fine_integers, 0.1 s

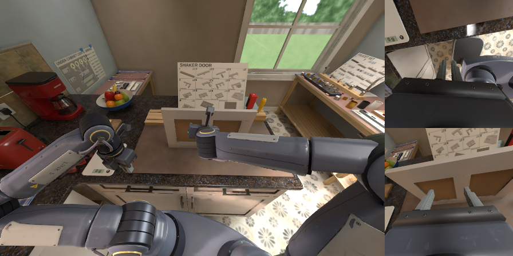R 461 109 1192, 81 29 -52, 27 -96 -11, 75. L 212 335 1130, 1 -1 -100, 1 -100 1, 12. Base. Head 16 45. Camera 49 25 1597, 68 20 -70, 28 -96 0
46076,10889,119218,-25400,-2755,-14035,7484,21156,33545,112956,31320,126,166,1164,0,0,0,2874,7811

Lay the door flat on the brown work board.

46547,9708,115491,-24359,-2801,-16186,7484,20143,33124,112289,31334,129,13,1220,17,2,-2,2883,7810
